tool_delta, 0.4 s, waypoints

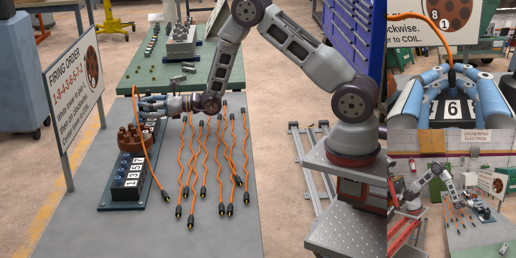R -236 667 1596, -100 3 5, 5 1 100, 5, tips 18 -10 145, 18 11 146, -18 15 146, -18 -13 146. Base. Camera 773, -3 43 90, 100 8 0

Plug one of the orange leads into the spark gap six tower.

R501483474503494506521t500490502i500510501m500506501r500492501 B500500500
